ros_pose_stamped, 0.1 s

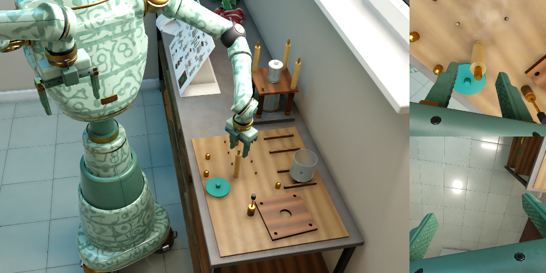R 430 -180 617, 1 0 -100, 0 100 0, 110. L 423 361 158, 0 0 -100, 97 23 0, 50. Base. Camera 1282 -357 1314, -59 39 -70, 53 85 3
right_pose: {position: {x: 0.4298, y: -0.1802, z: 0.6172}, orientation: {x: 0.000, y: 1.000, z: -0.002, w: 0.005}}
right_gripper: {position: 0.1100}
left_pose: {position: {x: 0.4225, y: 0.3610, z: 0.1577}, orientation: {x: -0.622, y: -0.783, z: 0.002, w: 0.001}}
left_gripper: {position: 0.0498}
base: {forward: 0.0000, left: 0.0000, turn_left: 0.000}

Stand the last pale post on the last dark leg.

right_pose: {position: {x: 0.4299, y: -0.1804, z: 0.6172}, orientation: {x: 0.000, y: 1.000, z: -0.002, w: 0.005}}
left_pose: {position: {x: 0.4222, y: 0.3618, z: 0.1272}, orientation: {x: -0.623, y: -0.783, z: 0.000, w: 0.001}}
